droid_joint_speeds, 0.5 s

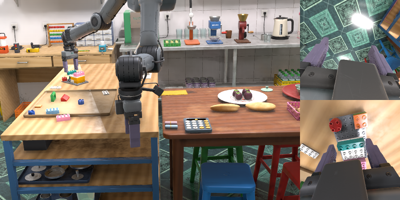R joints 29 26 47 38 21 -75 -21, 394 -694 933, 0 0 -100, -79 -62 0, 70. L joints 6 22 67 81 12 -104 -80, 203 737 1051, 0 0 -100, 0 -100 0, 94. Torso joints 663. Base. Camera 343 1828 1527, -17 -93 -31, -98 19 -3

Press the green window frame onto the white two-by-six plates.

[-0.31, -0.41, -0.34, 0.84, 0.20, -0.40, -0.11, 0.17, 0.00, 0.00, 0.00, 0.00, 0.00, 0.00, 0.00, 0.00, 0.000, 0.000, 0.000, 0.000]
